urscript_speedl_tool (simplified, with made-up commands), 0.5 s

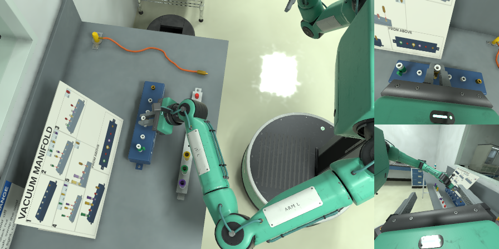R 262 883 761, -43 8 -90, -86 -33 39, 110. L -146 1116 448, -79 61 12, 16 0 99, 14. Base. Camera 1217, 0 93 36, 100 0 0

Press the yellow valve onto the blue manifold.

right: speedl(in_tool([0.001, -0.001, 0.000, 0.00, 0.00, 0.00]), a=5)
right: rq_move(0)
left: speedl(in_tool([-0.037, 0.001, 0.029, 0.00, 0.00, 0.00]), a=5)
left: rq_move(255)
set_base([0.000, 0.000, 0.000])
